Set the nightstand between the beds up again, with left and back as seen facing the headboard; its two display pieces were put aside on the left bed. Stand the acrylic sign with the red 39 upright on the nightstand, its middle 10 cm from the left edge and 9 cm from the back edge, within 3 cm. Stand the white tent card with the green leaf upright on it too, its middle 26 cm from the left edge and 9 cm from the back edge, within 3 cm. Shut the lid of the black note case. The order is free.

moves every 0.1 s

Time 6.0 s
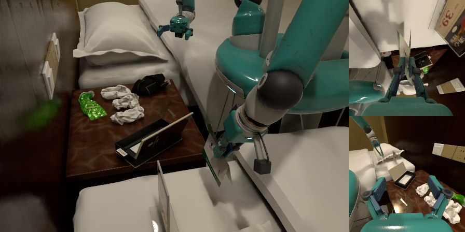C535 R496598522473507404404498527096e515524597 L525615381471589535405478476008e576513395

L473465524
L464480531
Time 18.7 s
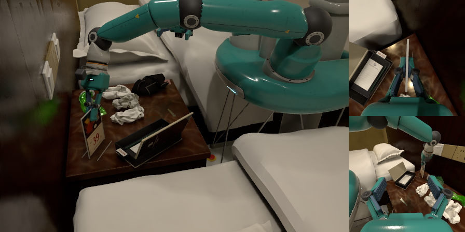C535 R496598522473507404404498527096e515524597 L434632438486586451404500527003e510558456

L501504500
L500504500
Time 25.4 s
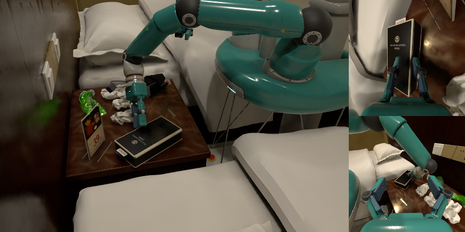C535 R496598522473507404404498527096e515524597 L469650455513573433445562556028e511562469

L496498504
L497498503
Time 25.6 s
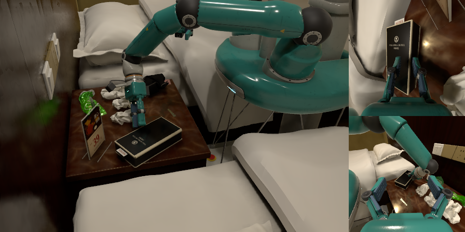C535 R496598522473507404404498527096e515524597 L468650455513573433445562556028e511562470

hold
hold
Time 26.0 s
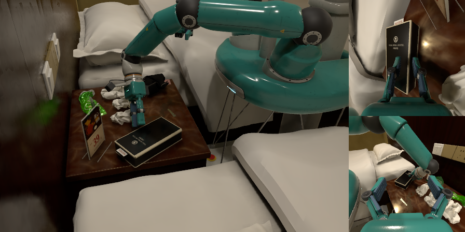C535 R496598522473507404404498527096e515524597 L467650456513573433445562556028e511563470

L499477501501500500529
L504466501502500502500
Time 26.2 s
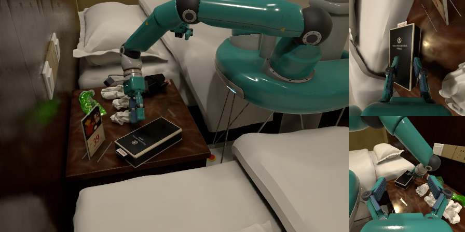C535 R496598522473507404404498527096e515524597 L467646456512573433445561557034e511559470

L511461499503500504540
L519461497506500506500
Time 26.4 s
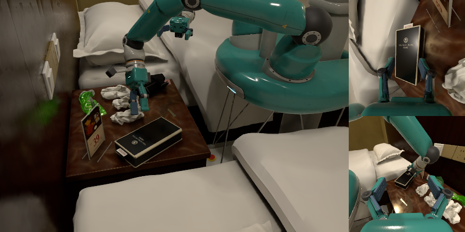C535 R496598522473507404404498527096e515524597 L469638456510575434444559558059e513549468

L525465495508499507529
L526469494508499507500
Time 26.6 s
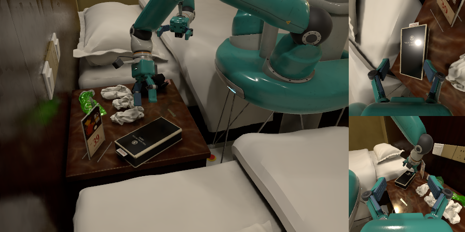C535 R496598522473507404404498527096e515524597 L474631455506579439440552561082e516536463

L524473494507499506514
L520479495506500505500
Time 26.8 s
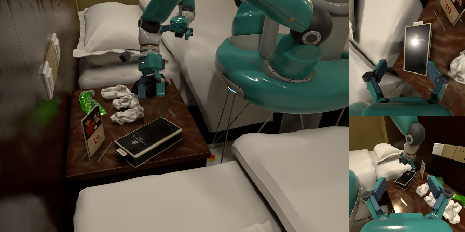C535 R496598522473507404404498527096e515524597 L480624453501583444437544564096e521526459

L515483497505500504500
L508490498
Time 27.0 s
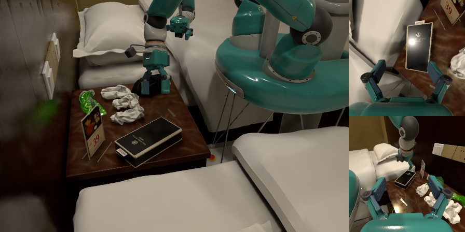C535 R496598522473507404404498527096e515524597 L483621452499585447436540566096e525520456

L503496499
hold
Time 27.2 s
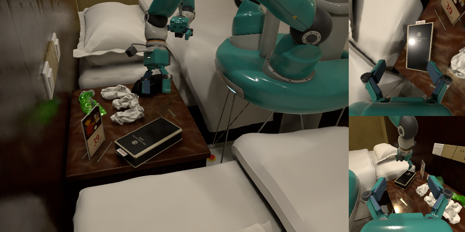C535 R496598522473507404404498527096e515524597 L483621452499585447436540566096e526519456

hold
hold
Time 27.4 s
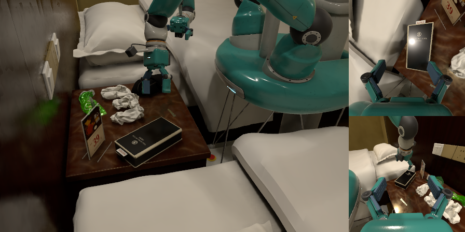C535 R496598522473507404404498527096e515524597 L483621452499585447436540566096e526519456

hold
hold
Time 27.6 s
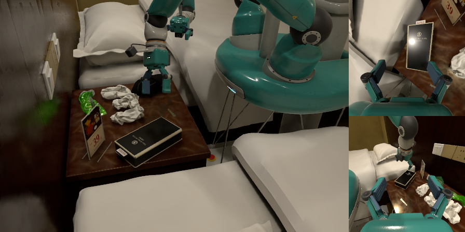C535 R496598522473507404404498527096e515524597 L483621452499585447436541566096e526519456

hold
hold
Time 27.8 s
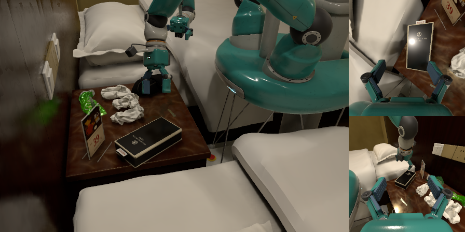C535 R496598522473507404404498527096e515524597 L483621452499585447436541566096e526519456

hold
hold
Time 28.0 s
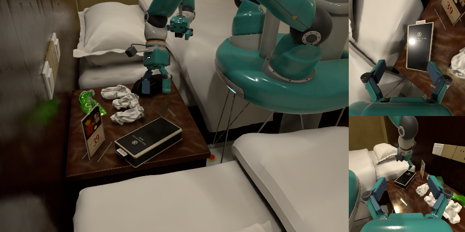C535 R496598522473507404404498527096e515524597 L483621452499585447436541566096e526519456

done
